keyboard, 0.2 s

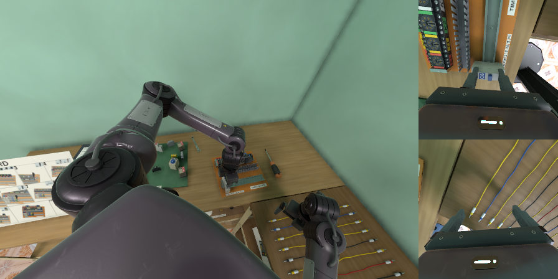R 334 654 128, 0 100 0, 73 0 -68, 110. L 86 644 308, 0 100 0, 21 0 -98, 44. Base. Head 43 48. Camera 713, 0 75 67, 100 0 0

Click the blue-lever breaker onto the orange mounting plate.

L> a1 r2 x10
